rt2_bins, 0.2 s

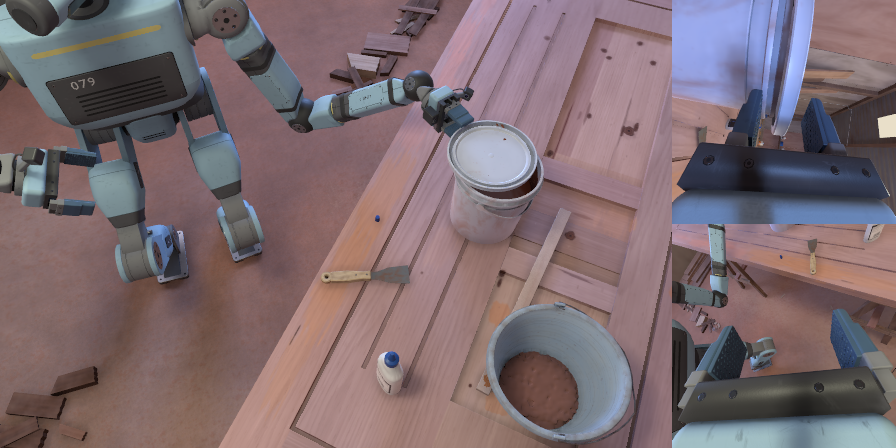R 498 -63 1204, 9 87 -49, 98 -17 -12, 94. L 471 743 1014, 97 25 0, 0 0 100, 45. Camera 1245 200 2025, -52 15 -84, 32 95 -3

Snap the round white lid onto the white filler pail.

0 128 128 128 128 128 128 0 129 129 128 128 128 128 133
